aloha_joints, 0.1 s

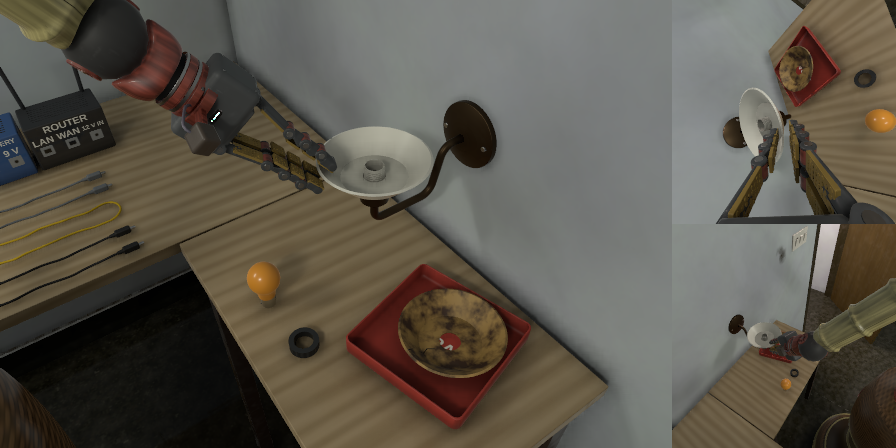R joints -39 -16 61 98 -87 29 31, 544 244 252, 70 -5 -71, -71 6 -70, 17. Torso joints 261. Camera 438 -292 662, 17 71 -68, 96 -27 -5
[-0.678, -0.286, 1.071, 1.705, -1.521, 0.501, 0.538, 0.13, 0.261]

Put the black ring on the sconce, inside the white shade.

[-0.697, -0.314, 1.039, 1.755, -1.483, 0.509, 0.508, 0.13, 0.261]
